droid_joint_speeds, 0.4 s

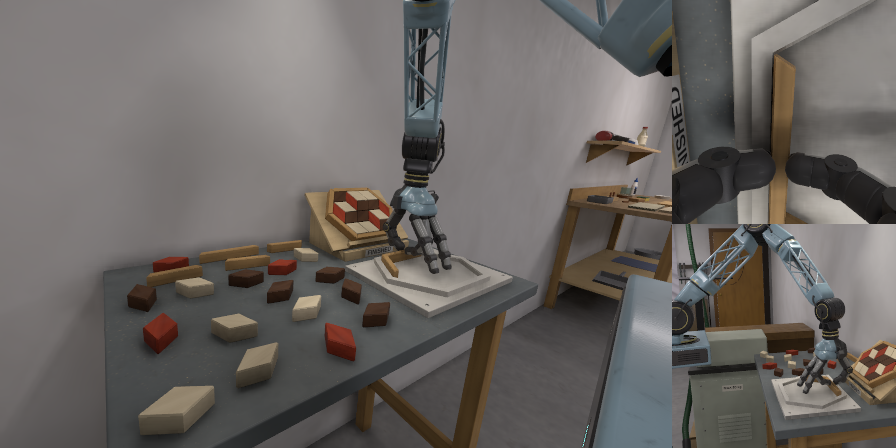R joints 3 42 -39 110 41 41 122, 591 -340 39, 3 0 -100, -99 15 -3, 6, tips 0 -18 158, 30 107 170, 0 11 160, -30 114 166. Torso joints 506. Base. Camera 183 343 295, 68 -69 -24, -70 -71 7

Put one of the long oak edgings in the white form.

[0.00, 0.00, 0.00, 0.00, 0.00, 0.00, -0.01, 0.94, 0.000, -0.008, 0.003, 0.000, 0.000, 0.000, 0.000, 0.013, 0.005, 0.000, -0.005, 0.005, 0.000, 0.000, 0.000, 0.000]
